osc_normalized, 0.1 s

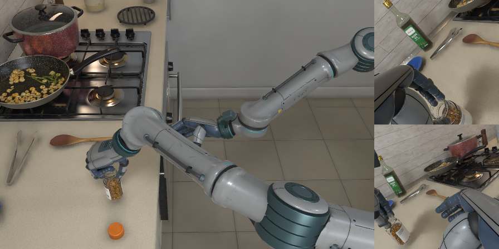R 658 203 118, 24 83 -51, 96 -28 0, 80, tips 15 0 122, 21 95 121, 4 95 122, -12 95 120, -28 95 102. L 740 355 111, 2 1 -100, -89 -46 -2, 26, tips 15 -23 122, 24 -64 123, 7 -65 123, -8 -29 69, -16 -30 59. Camera 255 702 810, 42 -59 -69, -81 -59 1

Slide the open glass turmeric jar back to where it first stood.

[0.000, 0.000, 0.000, 0.000, 0.000, 0.000, -0.73, 0.000, 0.000, 0.000, 0.000, 0.000, 0.000, 0.000, 0.000, 0.000, 0.000, 0.000, 0.000, 0.000, 0.000, 0.000, 0.072, 0.055, -0.007, 0.006, -0.008, -0.006, 0.76, 0.000, 0.000, 0.000, 0.000, 0.000, 0.000, 0.000, 0.000, 0.000, 0.000, -0.005, -0.006, -0.003, -0.005, -0.010]
